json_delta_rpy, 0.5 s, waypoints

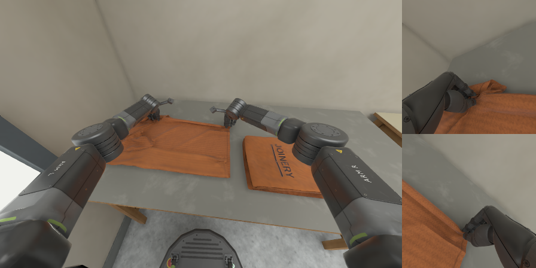R 686 -126 32, 0 0 -100, 100 -7 0, 0, tips 15 39 125, 22 49 125, 4 50 125, -12 47 122, -27 49 109. L 743 302 29, 8 3 -100, -90 -44 -9, 0, tips 17 -37 126, 25 -51 126, 4 -47 125, -13 -48 122, -28 -50 109. Base. Head 2 44. Camera 99 3 577, 68 2 -73, 4 -100 0

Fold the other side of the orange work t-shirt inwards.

{"right": {"position": {"x": -0.1, "y": 0.2, "z": 0.0}, "thumb": {"thumb_x": 4.1, "thumb_y": 32.7, "thumb_z": -15.7}, "index": {"index_x": -3.6, "index_y": -18.1, "index_z": -8.4}, "middle": {"middle_x": 0.7, "middle_y": -7.6, "middle_z": -4.3}, "ring": {"ring_x": 0.0, "ring_y": -0.6, "ring_z": -0.1}, "little": {"little_x": 0.0, "little_y": 0.8, "little_z": 0.0}}, "left": {"position": {"x": -1.8, "y": -1.0, "z": 10.7}, "rotation": {"roll": 0.0, "pitch": 0.1, "yaw": -0.7}, "grip": 0.49, "thumb": {"thumb_x": -2.4, "thumb_y": 21.0, "thumb_z": -1.3}, "index": {"index_x": -4.3, "index_y": -26.0, "index_z": -0.3}, "middle": {"middle_x": 0.1, "middle_y": -29.4, "middle_z": 0.8}, "ring": {"ring_x": -0.2, "ring_y": -28.4, "ring_z": -0.3}, "little": {"little_x": 0.3, "little_y": -27.9, "little_z": 0.4}}, "base": {"forward": 0.1, "left": 0.0, "turn_left": 0.0}, "head": {"pan": -0.2, "tilt": 0.0}}
